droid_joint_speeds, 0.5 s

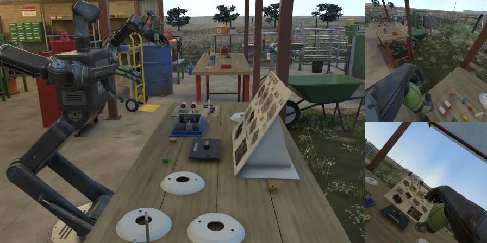R joints 56 140 -67 135 -136 -20 -120, 329 -399 246, 67 19 -71, 69 19 70, 70, tips 15 5 125, 21 89 126, 4 89 125, -12 90 122, -27 91 108. L joints 58 107 -10 136 87 -93 115, 329 391 316, 58 -25 -77, -38 -93 1, 23, tips 16 -21 106, 17 -73 108, 6 -44 75, -10 -40 66, -21 -39 60. Torso joints 308. Base. Camera 636 -1460 460, -12 95 -29, 99 12 -3

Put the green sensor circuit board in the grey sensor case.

[-0.02, 0.02, 0.03, 0.00, 0.00, -0.02, 0.03, 0.28, 0.000, 0.000, 0.000, 0.000, 0.000, 0.000, 0.000, 0.000, 0.000, 0.000, 0.000, 0.000, 0.000, 0.000, 0.000, -0.44, -0.76, -0.01, -0.08, -0.56, 0.02, -1.14, 0.76, 0.000, 0.000, 0.000, 0.000, 0.000, 0.000, 0.000, 0.000, 0.000, 0.000, 0.000, 0.000, 0.000, 0.000, 0.000, -0.008, 0.000, 0.000, 0.000]
